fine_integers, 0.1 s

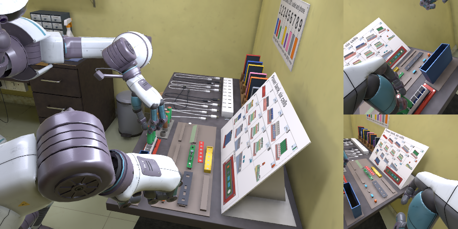R 755 -355 169, -17 25 -95, 85 52 -1, 11, tips 24 36 133, 26 80 135, 9 54 92. L 664 0 104, 5 0 -100, -94 35 -4, 7, tips 22 -43 153, 30 -69 154, 6 -72 155. Base. Camera 855 -712 578, -14 86 -50, 98 18 4
75493,-35538,16875,-13973,-24965,-2060,1083,2405,3592,13346,2588,8020,13540,870,5410,9242,66363,27,10382,-17702,25499,-446,708,2190,-4311,15265,3042,-6932,15414,570,-7188,15474,0,0,0

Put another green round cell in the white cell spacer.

75492,-35539,16877,-13973,-24965,-2059,1086,2400,3500,13297,2579,8034,13545,870,5434,9194,66490,106,10172,-17582,25342,-315,0,2262,-5212,14991,2988,-6364,15219,602,-6754,15237,3,9,-2
